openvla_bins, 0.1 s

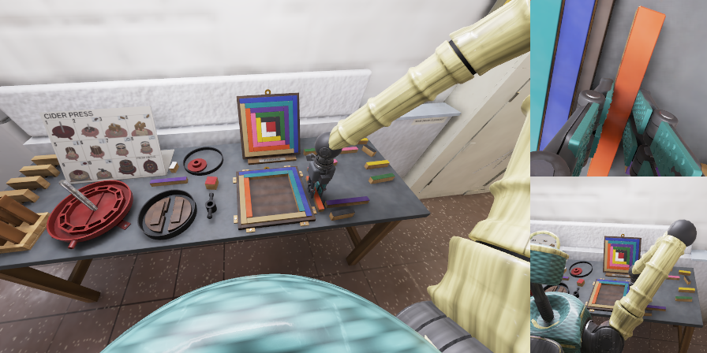R 205 57 773, 0 68 73, 99 -11 9, 21. Base. Camera 1346, 0 -68 -73

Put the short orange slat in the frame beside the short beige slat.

126 124 122 128 120 120 30 128 128 128
